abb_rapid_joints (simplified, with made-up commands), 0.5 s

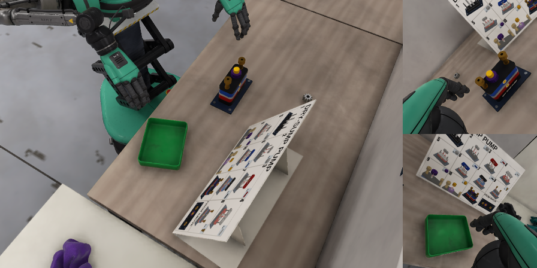R joints 7 110 24 125 91 -65 46, 478 -285 206, 0 0 -100, 100 0 0, 96, tips 15 -12 123, 21 106 124, 4 106 125, -13 107 122, -28 104 102. L joints 100 50 -66 127 66 -98 70, 473 117 186, 0 0 -100, -100 0 0, 96, tips 15 12 123, 21 -106 124, 4 -106 125, -13 -107 122, -28 -104 102. Torso joints 176. Base. Camera 1061 -584 997, -36 36 -86, 69 72 1
T_ROB_R: MoveAbsJ [6.6,109.5,23.8,124.9,90.5,-65.3,45.6], v10, fine, tool0;
T_ROB_R: g_MoveTo 96.0;
T_ROB_R: Set_thumb [14.9,-12.0,123.1];
T_ROB_R: Set_index [21.1,105.6,124.2];
T_ROB_R: Set_middle [3.9,106.3,125.3];
T_ROB_R: Set_ring [-12.5,106.7,121.6];
T_ROB_R: Set_little [-28.2,104.3,102.2];
T_ROB_L: MoveAbsJ [99.8,50.3,-66.0,127.0,66.1,-98.0,69.7], v10, fine, tool0;
T_ROB_L: g_MoveTo 96.0;
T_ROB_L: Set_thumb [15.1,12.0,123.1];
T_ROB_L: Set_index [21.1,-105.7,124.2];
T_ROB_L: Set_middle [4.0,-106.2,125.3];
T_ROB_L: Set_ring [-12.5,-106.9,121.6];
T_ROB_L: Set_little [-28.1,-104.4,102.2];
Set_torso [176.0];
Set_base [0.0,0.0,0.0];

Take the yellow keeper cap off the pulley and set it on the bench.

T_ROB_R: MoveAbsJ [6.5,109.9,24.1,125.0,90.6,-65.2,46.0], v300, fine, tool0;
T_ROB_L: MoveAbsJ [99.7,50.8,-65.8,127.2,66.2,-97.8,69.6], v300, fine, tool0;
Set_base [60.2,-109.3,2.9];
